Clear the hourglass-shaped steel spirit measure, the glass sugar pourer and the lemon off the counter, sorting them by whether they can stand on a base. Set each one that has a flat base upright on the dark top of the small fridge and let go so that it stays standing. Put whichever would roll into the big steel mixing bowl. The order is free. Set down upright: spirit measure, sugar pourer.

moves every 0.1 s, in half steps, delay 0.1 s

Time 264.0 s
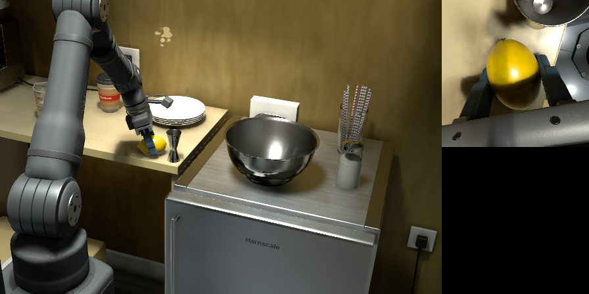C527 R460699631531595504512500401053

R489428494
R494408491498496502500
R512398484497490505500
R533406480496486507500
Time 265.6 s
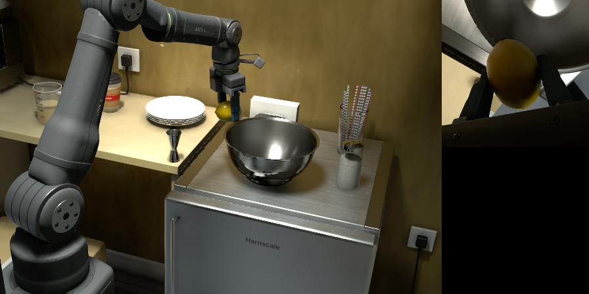C527 R516662611509600503553498415053

R593544475496482507500
R585562477496482507500
R566578479496482507500
R548586484496484507500
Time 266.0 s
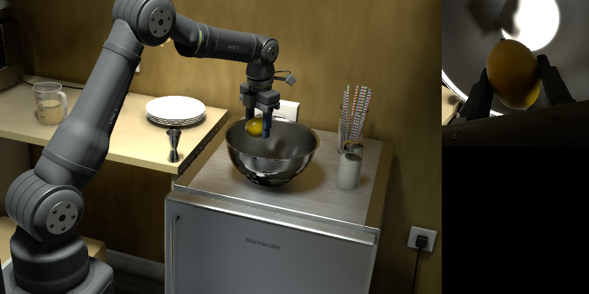C527 R535673606503600501564499423053

R531584490497490503500
R520580494500494502500
R509564498
R504554499
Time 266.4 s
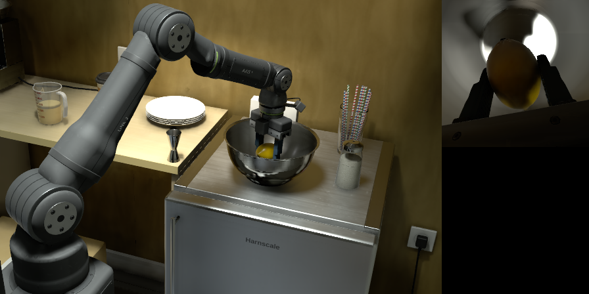C527 R542691604500600500570500428053

R502538500
R500524498
R500512500
R500504500
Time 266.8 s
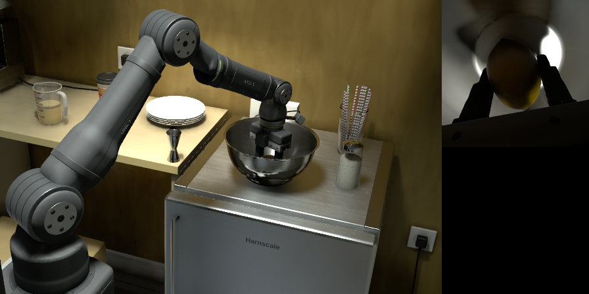C527 R542698604500600500570500428053

hold
hold
R500502500498500500535
hold
R500502500500500500500
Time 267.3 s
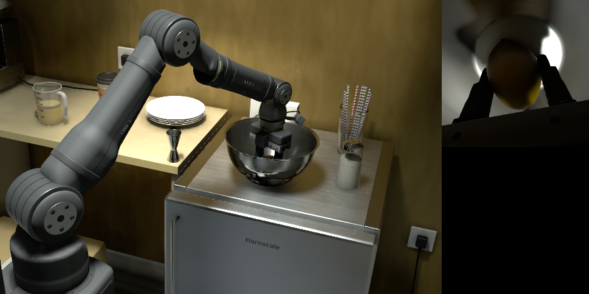C527 R542698604500600500570500428053

hold
hold
hold
R500490500
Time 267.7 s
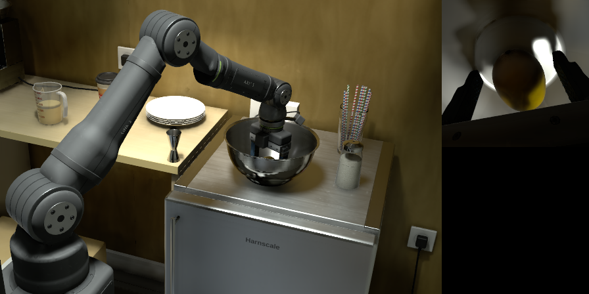C527 R542698604500600500570500428088

R500472500
R496448501
R491424502
R482408506
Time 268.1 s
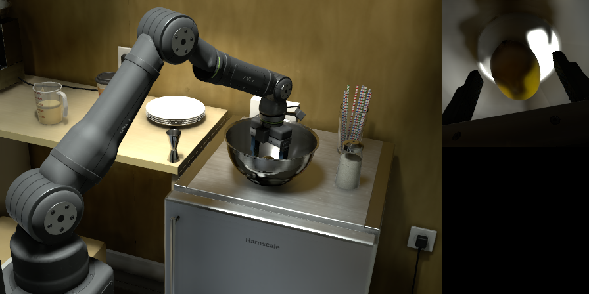C527 R542693604500600500570500428088

R474404509500498500500
R458408514
R443418516500496500500
R426432521500494502500
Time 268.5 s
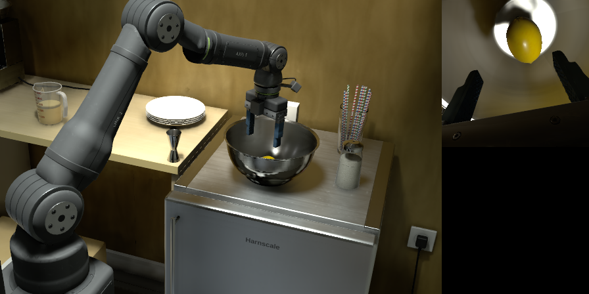C527 R536673606500600500570500429088

R417452523
R409468525500496500500
R402484528500494500500
R400498530
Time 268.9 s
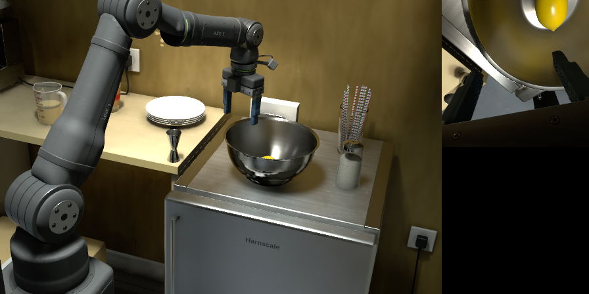C527 R519661611500600500573500431088

R400506528500496500500
R402512526500494500500
R404520529
R406530527500496502500
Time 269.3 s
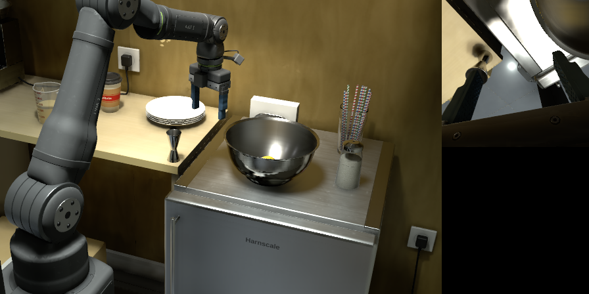C527 R497662617501600500575499434088

R415538523500496502500
R433544518500496500500
R454550513500496500500
R474546509
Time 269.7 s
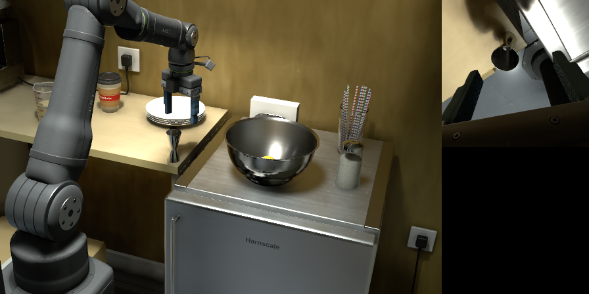C527 R479670622500600499577499436088

R487536505
R496520501
R500510498
hold
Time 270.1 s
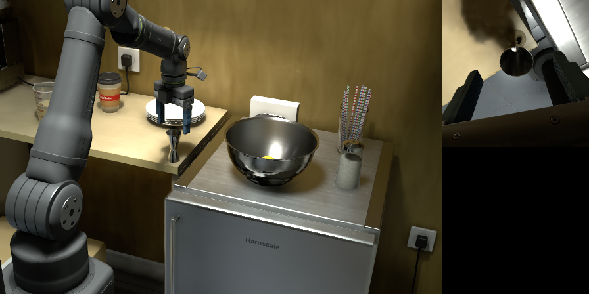C527 R475678623500600499578499437088

hold
hold
R500516500502500500508
R500532500
R500542500
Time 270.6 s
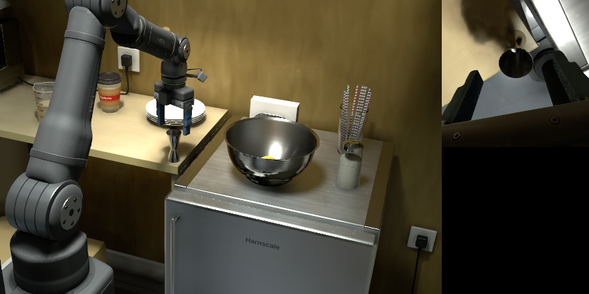C527 R475679623500600500578500437088

R500542500
R500536500
R500524500
R500512500
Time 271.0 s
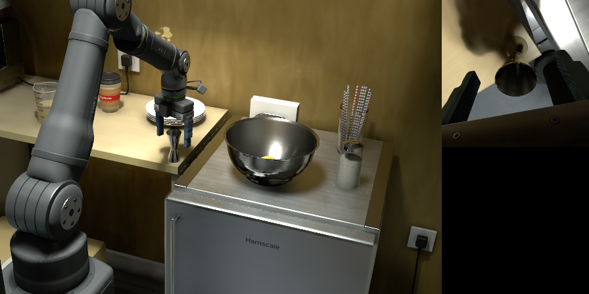C527 R475688623500600500578500437096

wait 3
R500500500500500500460
R500500500500500500460
R500500500500500500460
hold
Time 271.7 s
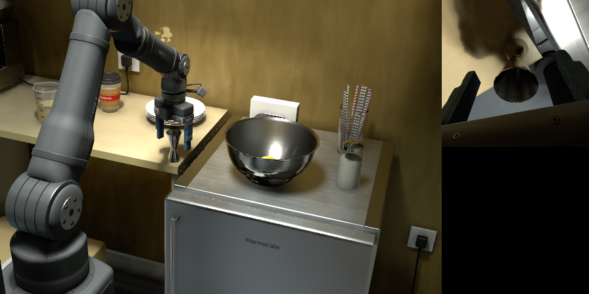C527 R475689623500600500578500437096

R500500500500500500460
R500500500500500500460
R500500500500500500472
hold
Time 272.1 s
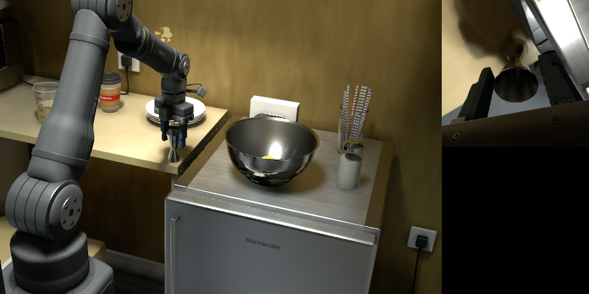C527 R475689623500600500578500437056

hold
hold
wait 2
R500478500
R502454498
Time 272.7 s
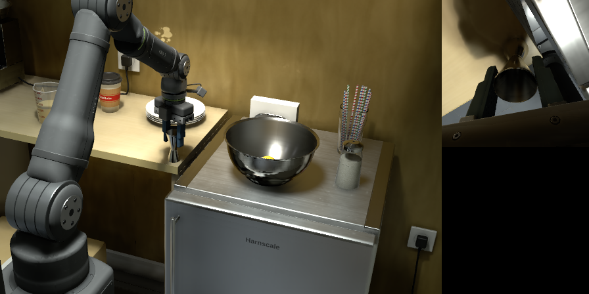C527 R475689623500600500578500437042

R509426496
R516406493
R527398487
R541400480
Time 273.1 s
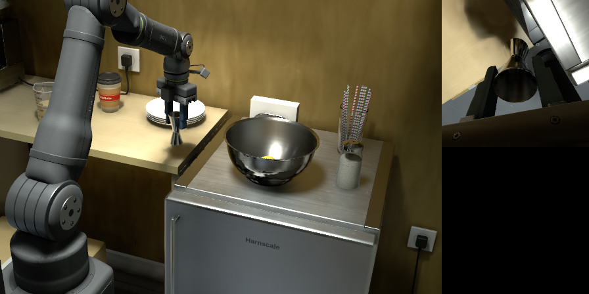C527 R478672622500600501578500437042

R557410471
R570422468
R582442462
R593454457
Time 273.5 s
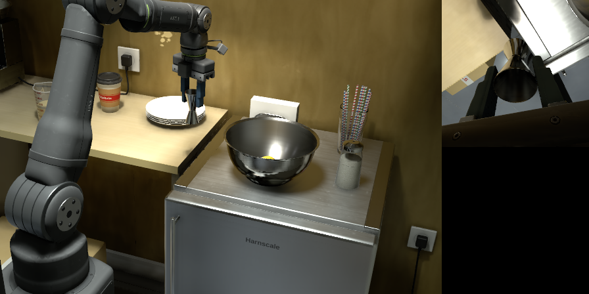C527 R491654616500600501578501437042

R598470453
R600482452
R603490450
R603494450
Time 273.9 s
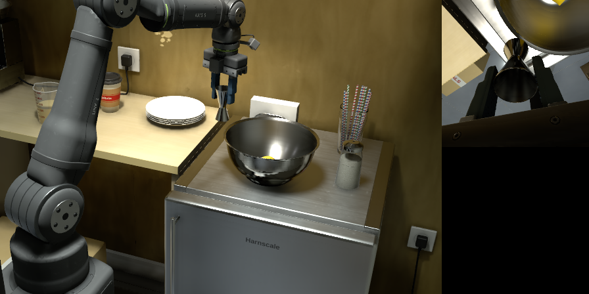C527 R512648606500600500578501437042

R600496454
R602496452
R600496452
R603496450
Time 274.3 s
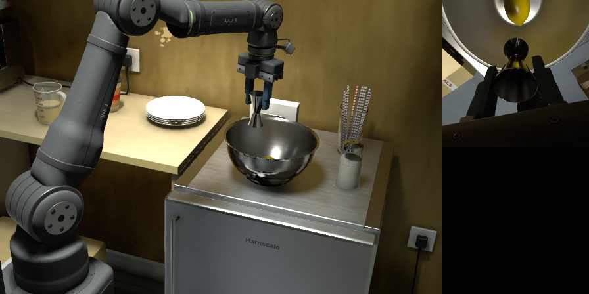C527 R533647595500600500578501437042

R602496452
R602498452
R598506453
R600512452
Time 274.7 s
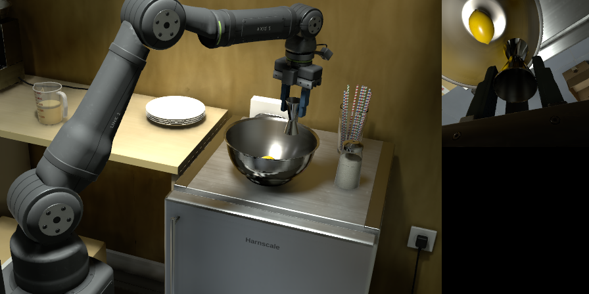C527 R555646585500600500578500437042

R598528453
R591542458
R580562462
R568578468
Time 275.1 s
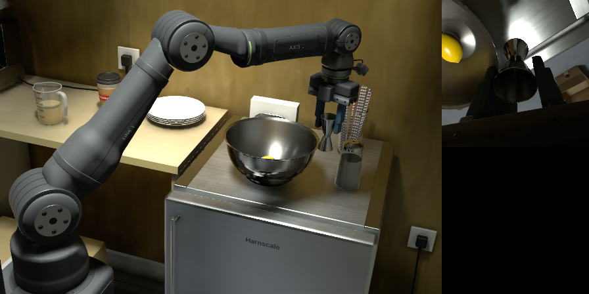C527 R576653575500600500578500437042

R552590476
R536596483
R522592490
R511584494
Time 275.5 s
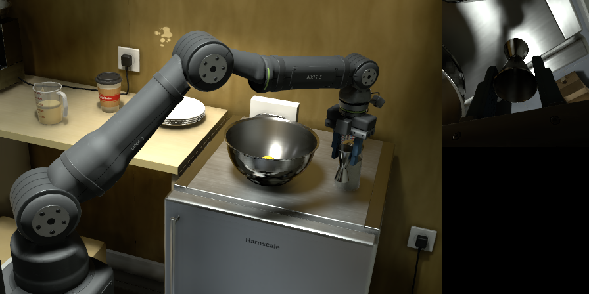C527 R586673570500600500578500437042

R505568497
R502556498
R500540500
R500528500
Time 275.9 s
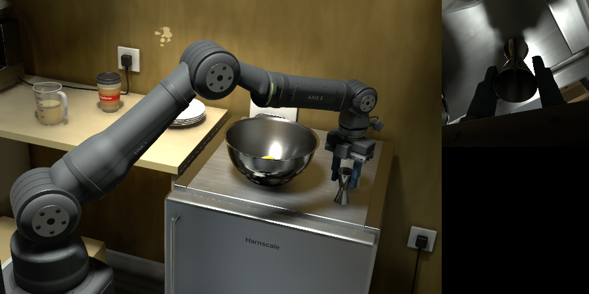C527 R587687569500600500578500437042

R500512500
hold
hold
R500500500500500500531
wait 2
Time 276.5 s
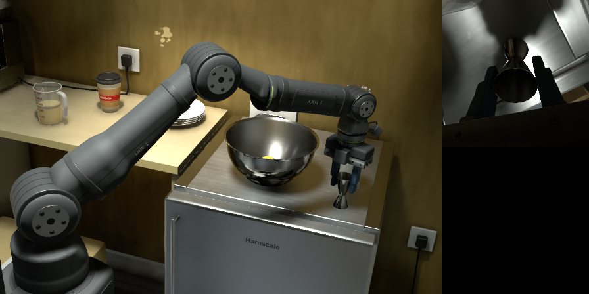C527 R587689569500600500578500437042

hold
hold
hold
R500492500
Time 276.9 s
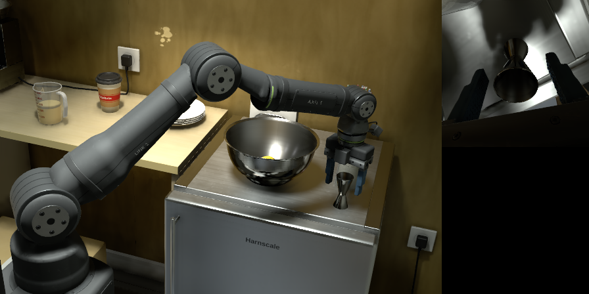C527 R587689569500600500578500437073

R500476500
R498454500
R498432498
R498420491
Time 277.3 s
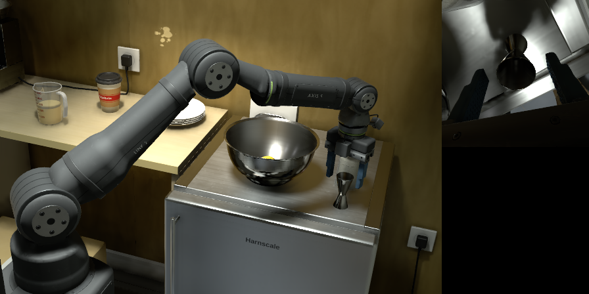C527 R587682569500600500578500437073

R496422483
R493428476
R493442476
R492458478
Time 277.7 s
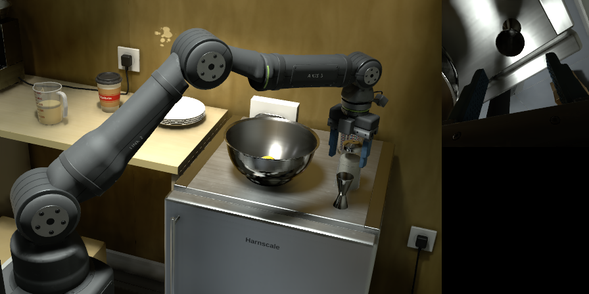C527 R586666565500600500578500437073

R493470484
R496484489
hold
hold
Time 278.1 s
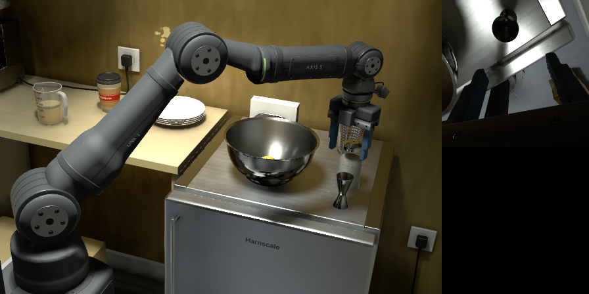C527 R585661562500600500578500437073

hold
hold
hold
hold
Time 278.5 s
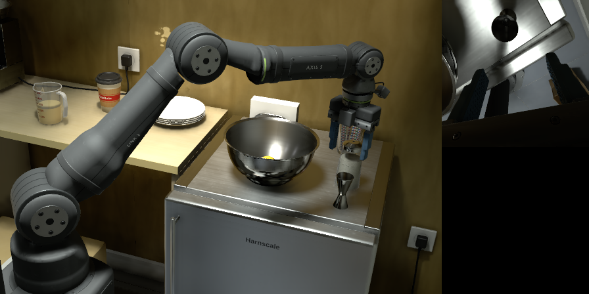C527 R585661562500600500578500437073

hold
hold
hold
hold
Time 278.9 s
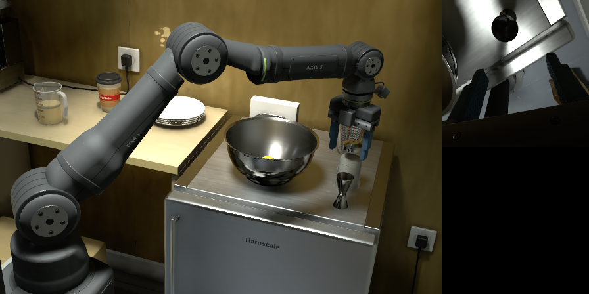C527 R585661562500600500578500437073

done
